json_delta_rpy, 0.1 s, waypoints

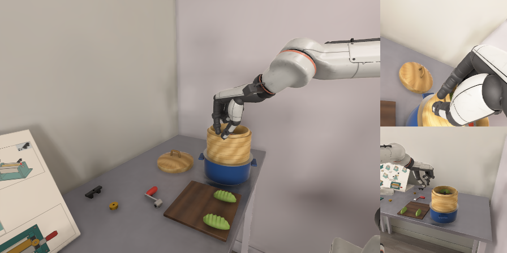R 533 67 239, 27 -10 -96, 94 -21 29, 0, tips 22 52 177, 22 81 179, 9 62 106, -14 58 94, -30 56 84. Base. Camera 228 555 428, 65 -70 -29, -73 -68 0

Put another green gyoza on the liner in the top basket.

{"arm": {"position": {"x": -20.4, "y": 22.0, "z": -10.0}, "rotation": {"roll": 4.1, "pitch": 0.1, "yaw": -8.0}, "thumb": {"thumb_x": -0.1, "thumb_y": -0.4, "thumb_z": -0.2}, "index": {"index_x": 0.9, "index_y": 0.3, "index_z": 0.0}, "middle": {"middle_x": 0.0, "middle_y": 0.0, "middle_z": 0.2}, "ring": {"ring_x": -0.1, "ring_y": 0.0, "ring_z": 0.1}, "little": {"little_x": -0.2, "little_y": 0.0, "little_z": -0.6}}, "base": {"forward": 0.3, "left": -0.3, "turn_left": 0.0}}
